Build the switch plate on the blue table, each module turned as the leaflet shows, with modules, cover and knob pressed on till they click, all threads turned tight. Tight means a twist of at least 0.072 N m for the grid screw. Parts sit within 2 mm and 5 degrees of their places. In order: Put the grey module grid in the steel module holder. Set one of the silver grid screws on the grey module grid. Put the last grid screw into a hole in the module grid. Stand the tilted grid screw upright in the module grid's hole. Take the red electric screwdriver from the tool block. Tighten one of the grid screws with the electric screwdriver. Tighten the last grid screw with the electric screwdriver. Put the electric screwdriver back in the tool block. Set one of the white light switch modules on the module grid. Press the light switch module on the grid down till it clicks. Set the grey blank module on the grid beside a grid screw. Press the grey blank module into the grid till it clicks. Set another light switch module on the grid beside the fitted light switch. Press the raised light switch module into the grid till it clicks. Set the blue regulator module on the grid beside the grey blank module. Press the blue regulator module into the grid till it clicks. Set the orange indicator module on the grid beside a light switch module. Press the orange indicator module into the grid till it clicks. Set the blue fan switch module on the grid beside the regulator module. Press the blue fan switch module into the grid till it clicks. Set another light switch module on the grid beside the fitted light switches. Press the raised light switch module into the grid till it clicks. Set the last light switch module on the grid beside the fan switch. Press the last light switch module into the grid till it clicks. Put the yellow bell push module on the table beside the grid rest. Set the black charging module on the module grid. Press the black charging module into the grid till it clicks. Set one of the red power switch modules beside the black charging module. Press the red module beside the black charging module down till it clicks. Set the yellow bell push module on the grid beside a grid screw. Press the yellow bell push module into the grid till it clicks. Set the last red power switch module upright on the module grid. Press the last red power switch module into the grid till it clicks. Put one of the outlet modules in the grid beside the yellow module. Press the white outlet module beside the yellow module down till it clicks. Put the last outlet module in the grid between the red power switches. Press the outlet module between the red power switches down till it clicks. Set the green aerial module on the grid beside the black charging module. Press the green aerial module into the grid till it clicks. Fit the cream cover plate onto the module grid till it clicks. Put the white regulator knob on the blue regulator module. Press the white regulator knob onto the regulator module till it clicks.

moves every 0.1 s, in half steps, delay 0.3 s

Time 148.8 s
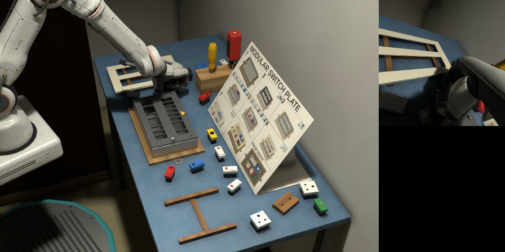C542 R480791615502600504548496588005t524548655i525585657m509561606r486557594l470556585e408648554

hold
R498500499
hold
R498502499
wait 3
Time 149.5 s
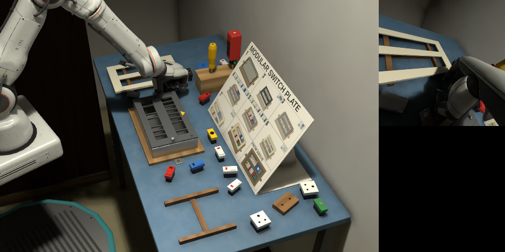C542 R480791615502600504548496588004t525548655i525585657m509561606r486557594l470556585e408648554

hold
hold
Ri499500499
Rt499499500
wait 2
Rt499502500i500498500
R498498499t500505500i501496500
Ri501496500
Rt500504500i500495500
Rt500503500i500495500
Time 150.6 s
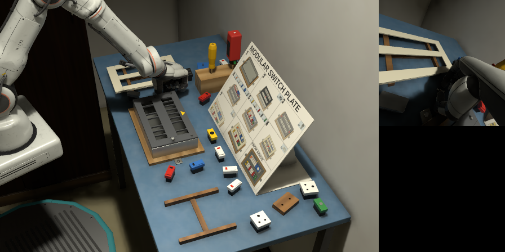C542 R480791615502600504548496588002t524550654i525584656m509561606r486557594l470556585e408648555

R497498500t500503500i500495500
Rt500503500i501495500
Rt500503500i501495500
R498500499t500504500
